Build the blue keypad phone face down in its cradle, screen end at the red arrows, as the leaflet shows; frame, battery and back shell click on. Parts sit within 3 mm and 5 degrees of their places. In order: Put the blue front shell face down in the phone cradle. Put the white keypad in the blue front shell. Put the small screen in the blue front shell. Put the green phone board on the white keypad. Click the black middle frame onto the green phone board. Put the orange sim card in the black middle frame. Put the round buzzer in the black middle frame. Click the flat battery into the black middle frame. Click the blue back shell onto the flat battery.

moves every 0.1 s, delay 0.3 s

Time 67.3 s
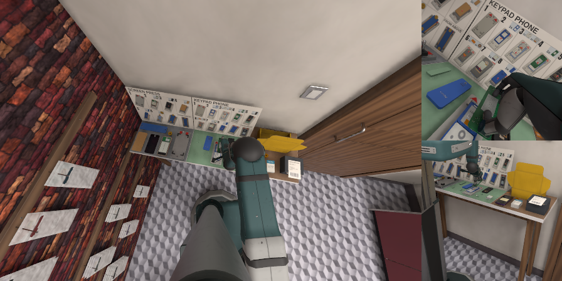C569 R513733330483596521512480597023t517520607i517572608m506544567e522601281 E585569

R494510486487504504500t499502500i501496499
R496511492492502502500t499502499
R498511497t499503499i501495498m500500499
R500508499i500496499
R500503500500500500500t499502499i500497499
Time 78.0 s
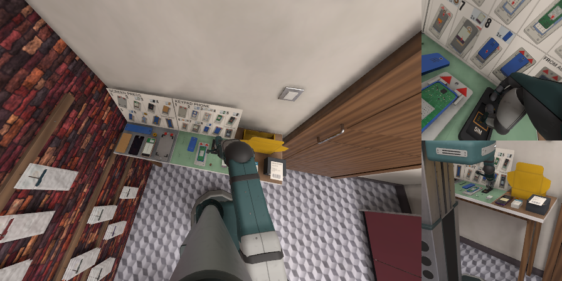C569 R504746338480598503514500599004t518533607i519559608m506544568e518611281 E585569

R500486499
R500478499501500500500
R503475495505499500500i501494497m500501498
R507477488511498499500
R510481483515498498500
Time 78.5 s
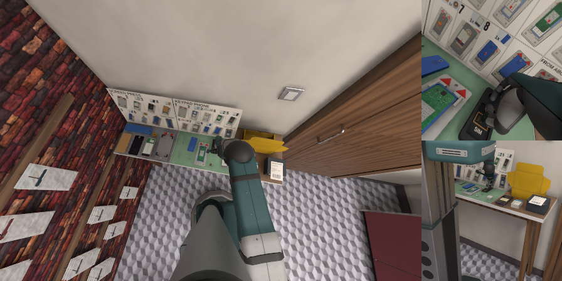C569 R505741338480598503514500599004t518533607i519559609m506544564e518605281 E585569

R511485480517498498500
R508489484514499498500
R504496492
hold
R500500500500500500500
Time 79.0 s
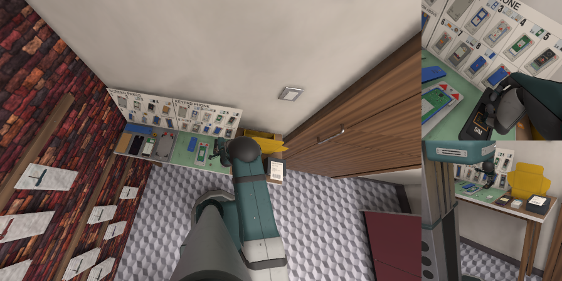C569 R509730332482595525511477597004t518533607i519559609m506545562e520600281 E585569

hold
B496500500
B484500500
B468500500
B456500499
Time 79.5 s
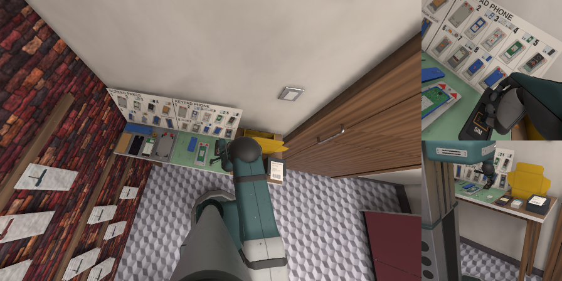C569 R510730331482594528511474596004t518533607i519559609m506545562e520600281 E585569

R497500499 B451500499
B453500499
B463500500
B479500500
hold
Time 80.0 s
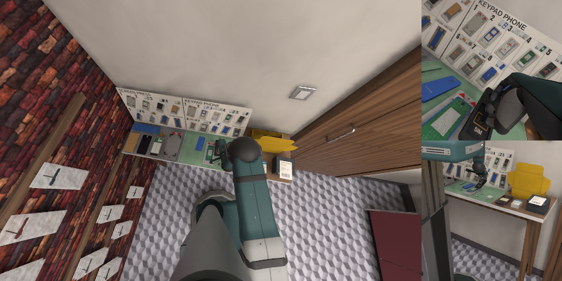C569 R510730331482594528510474596004t518533607i519559609m506545562e519601280 E585569

hold
hold
hold
hold
hold
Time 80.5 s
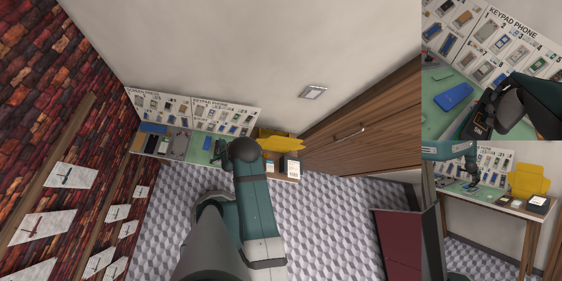C569 R509730331482594528511474596004t518533607i519559609m506545562e520601280 E585569

hold
R499506497493501501500
R498512494487503503500
R498514493485504503500
R498514494485504503500
